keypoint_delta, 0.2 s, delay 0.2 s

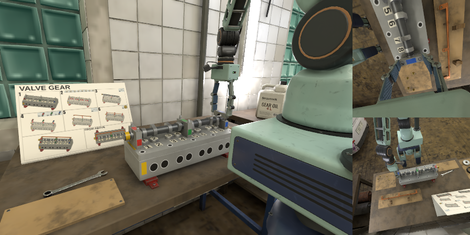R 193 162 729, 0 100 0, -53 0 85, 71. Base. Camera 1159, 1 27 96, 100 -2 0

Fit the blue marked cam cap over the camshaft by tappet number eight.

R500510500495501508505501492
